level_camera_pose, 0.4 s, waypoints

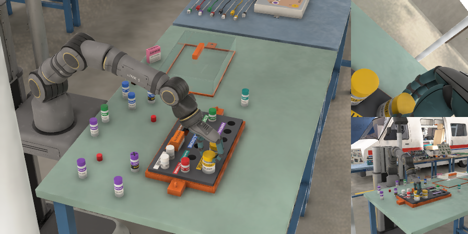R 88 1037 1279, 0 100 1, 87 0 -50, 29, tips 14 17 105, 18 58 105, 4 58 105. Camera 1120, 0 58 82, 100 1 0
R522759570500600501587500450029t500500500i500500500m500500500

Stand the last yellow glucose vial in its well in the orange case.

R522762570500600501587500450014t502521495i499487497m500494498
